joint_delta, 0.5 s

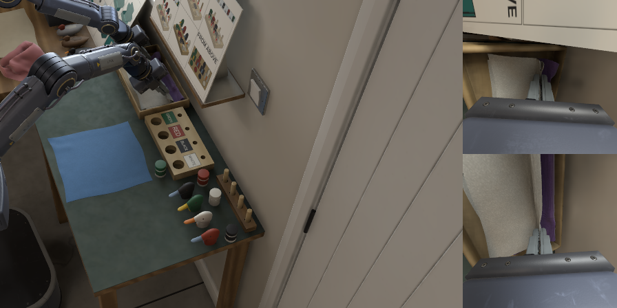R joints -23 69 -5 53 -45 41 -38, 729 -4 42, 56 -6 -82, 82 -7 57, 2. L joints -2 59 3 61 -36 30 -73, 747 168 43, 56 -6 -83, 82 -8 56, 3. Torso joints 446. Base. Camera 93 -1202 1362, 40 50 -76, 85 -52 11

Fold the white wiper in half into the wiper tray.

R513530503462502499488499 L505534504462501502491503 B500500500
